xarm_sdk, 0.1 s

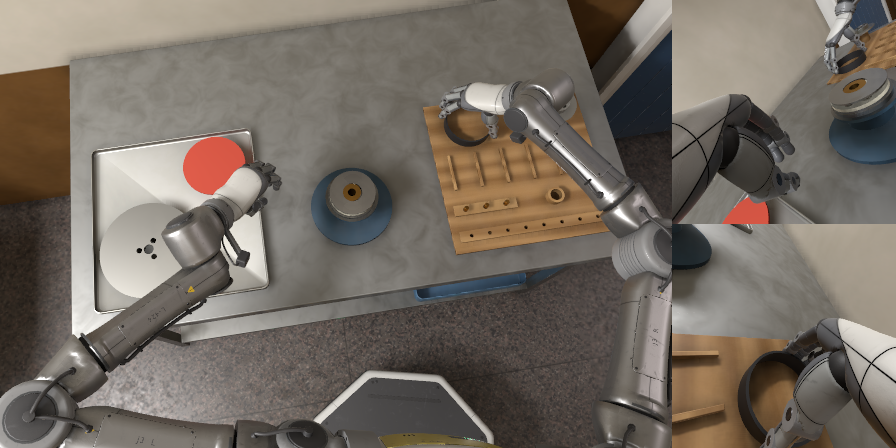R 799 -62 30, 1 2 -100, 45 89 2, 104, tips 8 -13 132, 25 110 135, 7 111 135, -11 107 131. L 571 359 114, 30 -16 -94, -84 43 -34, 22, tips 15 -32 134, 25 -70 136, 6 -69 136, -11 -70 131. Base. Camera 198 177 1138, 29 4 -95, 7 -100 -2
right.set_servo_cartesian([798.7, -62.2, 29.6, 179.0, 0.0, 152.9])
right.set_gripper_position(850)
right.move_thumb(8.3, -13.3, 131.8)
right.move_index(25.0, 110.4, 135.0)
right.move_middle(6.6, 110.8, 135.1)
right.move_ring(-10.9, 107.3, 131.2)
left.set_servo_cartesian([571.0, 359.2, 113.5, -160.0, 0.0, -117.2])
left.set_gripper_position(178)
left.move_thumb(15.4, -31.6, 134.3)
left.move_index(24.7, -69.6, 135.6)
left.move_middle(6.4, -69.3, 135.7)
left.move_ring(-11.2, -70.4, 131.3)
base.move(0.0, 0.0, 0.0)

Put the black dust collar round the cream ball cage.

right.set_servo_cartesian([798.6, -62.3, 29.4, 179.0, -0.1, 152.9])
right.set_gripper_position(740)
right.move_thumb(8.4, 6.9, 136.0)
right.move_index(24.1, 100.9, 138.1)
right.move_middle(6.7, 104.9, 136.2)
right.move_ring(-10.9, 105.2, 131.2)
left.move_thumb(15.0, -31.4, 134.3)
left.move_index(24.8, -69.0, 135.7)
left.move_middle(6.4, -69.5, 135.7)
left.move_ring(-11.3, -70.5, 131.3)
